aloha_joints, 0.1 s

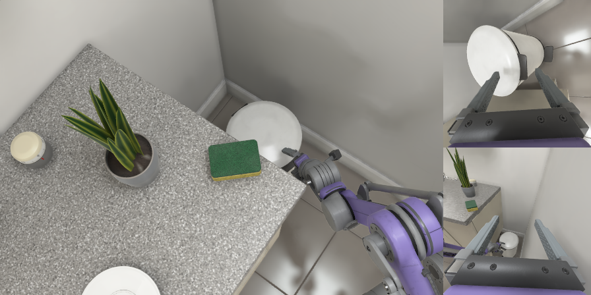R joints 17 -22 81 77 52 91, 446 -127 1100, 76 55 -34, 59 -81 0, 80. L joints -6 70 149 -3 48 106, 589 115 403, 51 -2 -86, -85 -17 -50, 80. Torso joints 158. Camera 273 413 1665, 35 -10 -93, -47 -88 -9
[-0.096, 1.215, 2.592, -0.057, 0.844, 1.850, 1.00, 0.291, -0.384, 1.407, 1.337, 0.900, 1.596, 1.00, 0.158]

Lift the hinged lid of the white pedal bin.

[-0.093, 1.234, 2.608, -0.050, 0.812, 1.835, 1.00, 0.290, -0.384, 1.407, 1.337, 0.900, 1.596, 1.00, 0.158]
